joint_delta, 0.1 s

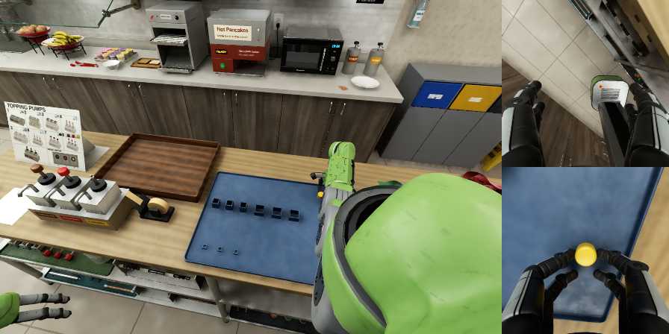R joints 56 49 -6 43 148 103 127, 404 -668 20, 0 0 -100, 82 -58 0, 29, tips 19 -21 147, 18 23 147, -18 20 146, -18 -20 146. L joints 17 -19 84 50 65 -154 138, 469 317 190, 0 0 -100, 0 -100 0, 126, tips 18 74 147, 18 -74 147, -18 -74 147, -18 74 147. Torso joints 835. Base. Head -35 45. Camera 100 -49 804, 58 -41 -71, -57 -82 0

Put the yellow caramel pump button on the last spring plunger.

R500500500500500500500482t500518491i500473488m500477489r500524488 B500500500
